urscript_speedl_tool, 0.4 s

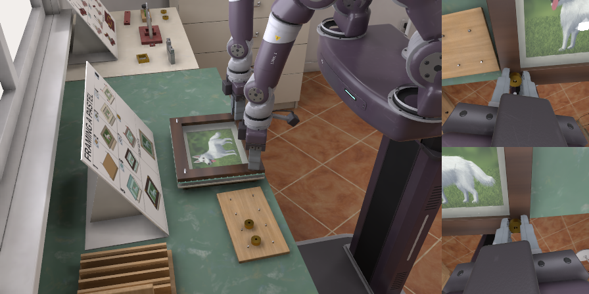R 55 724 1091, 0 100 0, -30 0 95, 21. L 93 724 862, -1 100 0, 12 0 99, 22. Base. Camera 792, 0 62 79, 100 -1 0

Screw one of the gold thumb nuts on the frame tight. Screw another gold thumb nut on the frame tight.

speedl(in_tool([0.000, 0.001, 0.003, 0.00, 0.01, 1.97]), a=5) # right
rq_move(255) # right
speedl(in_tool([0.001, -0.001, 0.000, 0.00, 0.00, 1.96]), a=5) # left
rq_move(255) # left
set_base([0.000, 0.000, 0.000])
